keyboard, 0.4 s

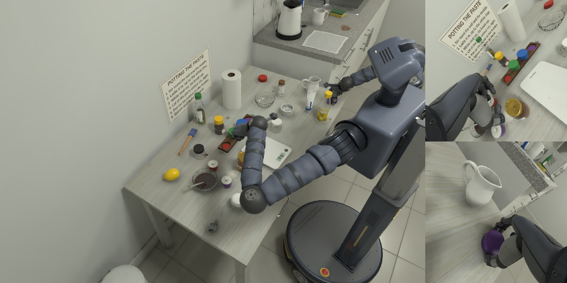R 639 1186 1400, 0 100 0, 9 0 100, 60, tips 15 9 125, 24 84 126, 6 84 125, -10 40 66, -21 39 60. L 72 1009 925, 0 100 -1, 57 -1 -82, 14, tips 17 -26 106, 18 -67 108, 7 -43 74, -10 -40 66, -21 -39 59. Base. Camera 1957, -5 73 68, 100 7 0

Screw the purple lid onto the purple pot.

R> x23 thumb 1 15 -2 index -1 -5 -1 middle 0 -5 -1 ring 0 1 -2 little 0 0 -1
